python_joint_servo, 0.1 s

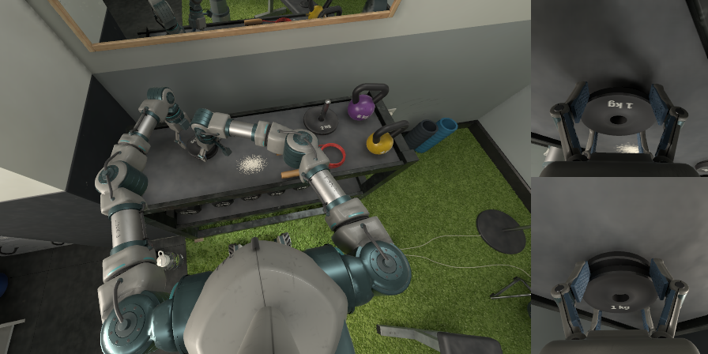R joints 86 -5 -87 60 -103 79 -161, 569 127 861, 12 13 -98, -71 70 0, 78. L joints 86 21 -80 44 89 -92 -112, 647 206 862, -12 -12 -98, 71 -71 0, 78. Torso joints 310. Base. Head -12 66. Camera 93 -10 1590, 39 -8 -92, -20 -98 0
right.servo_j([1.494, -0.081, -1.511, 1.041, -1.795, 1.384, -2.811])
right.gripper.move(0.078)
left.servo_j([1.495, 0.359, -1.401, 0.763, 1.548, -1.613, -1.962])
left.gripper.move(0.078)
torso.move(0.310)
base.move(0.000, 0.000, 0.000)
head.move(-0.202, 1.151)

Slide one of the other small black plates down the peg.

right.servo_j([1.495, -0.111, -1.509, 0.984, -1.792, 1.377, -2.838])
left.servo_j([1.487, 0.373, -1.398, 0.809, 1.548, -1.612, -1.931])
